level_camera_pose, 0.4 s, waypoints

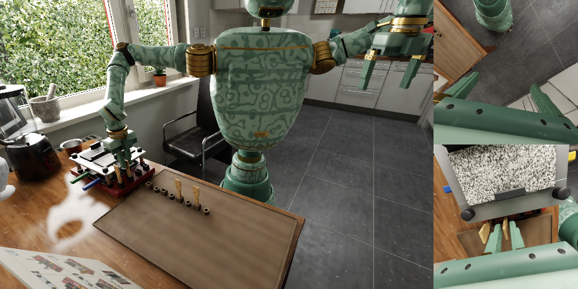R -356 475 695, 1 100 0, 49 0 87, 18. L 444 141 572, 0 100 0, 99 0 11, 110. Base. Camera 595, 0 49 87, 100 0 0
R411619424501600500549500587018 L611535393500600500599500511110 B500500500

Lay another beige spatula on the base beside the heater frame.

R417608421501600500549500587024
